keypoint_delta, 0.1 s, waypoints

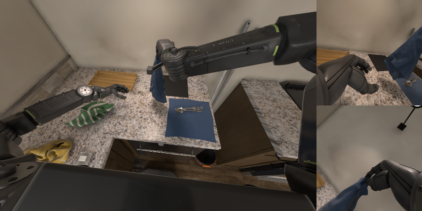R 6 249 446, -13 77 63, -16 -64 75, 0, tips 15 45 100, 19 50 107, 2 43 104, -10 41 103, -24 42 92. L -191 470 422, 84 54 -9, -11 0 -99, 39, tips 13 -14 104, 17 -65 105, 4 -66 105, -11 -66 102, -23 -68 92. Base. Head 6 54. Camera 1541, 0 81 58, 100 0 0

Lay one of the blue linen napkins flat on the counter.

R512500506475499494470499492t502520486i497477489m502493496l500500500 L508497507500503506499502497t500500500i500501500m500500500r500501500l500500500 B501500500 E499500
